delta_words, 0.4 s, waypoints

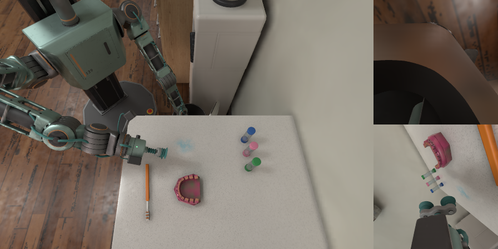R -56 555 170, 94 32 -11, -29 93 24, 40. L -4 1398 631, 4 100 -3, -77 4 63, 0. Camera 1559, 2 90 43, 100 -2 0

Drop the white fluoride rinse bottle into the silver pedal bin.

R down 5 tipaway 0 L down 5 away 1 tipaway 1 tipleft 1
